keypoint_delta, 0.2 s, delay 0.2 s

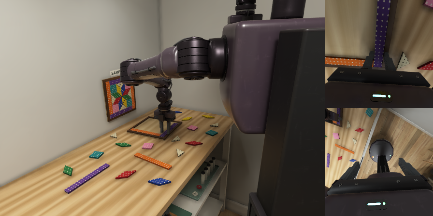R 301 56 803, 0 100 0, 100 0 -6, 110. L -2 501 1035, 0 100 0, 89 0 -46, 29. Base. Camera 528, -1 33 94, 100 4 0

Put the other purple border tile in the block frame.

R500500500500500500500500500 L460484455503501495493501502 B500500500
